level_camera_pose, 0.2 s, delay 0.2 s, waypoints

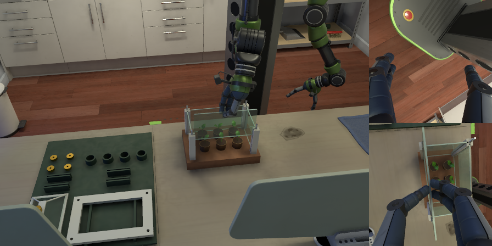R 115 658 865, -32 94 9, -8 -12 99, 0, tips 0 -8 144, 12 6 146, -12 6 146. L 603 1078 1493, -31 94 14, -86 -34 38, 126, tips 0 75 145, 12 -74 147, -12 -74 147. Base. Camera 1640, -2 63 78, 100 3 0
R529665466468594509492488599000t500500500i500500500m500500500 L651770623469594514414466538126t500500500i500500500m500500500 B500500500

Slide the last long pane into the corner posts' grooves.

R529678466468594508492488599000t500515493i500487494m500485493 L651770623469594514414467538126 B499500500
